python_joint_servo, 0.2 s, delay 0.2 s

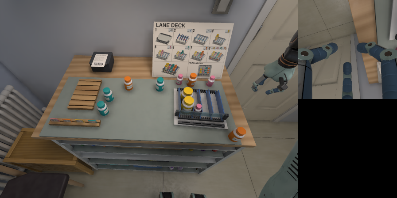R joints 28 31 82 3 57 -73, 502 -277 1005, 5 -5 -100, 73 69 1, 42, tips 0 -29 147, 25 14 146, -25 15 147. Torso joints 272. Base. Head 3 54. Camera 46 214 1512, 59 3 -81, 5 -100 0
arm.servo_j([0.495, 0.533, 1.423, 0.058, 0.991, -1.274])
arm.gripper.move(0.042)
arm.move_thumb(0.000, -0.029, 0.147)
arm.move_index(0.025, 0.014, 0.146)
arm.move_middle(-0.025, 0.015, 0.147)
torso.move(0.272)
base.move(0.000, 0.000, 0.000)
head.move(0.051, 0.944)

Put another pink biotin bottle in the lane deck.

arm.servo_j([0.297, 0.591, 1.312, -0.100, 1.043, -0.428])
arm.move_index(0.025, 0.014, 0.147)
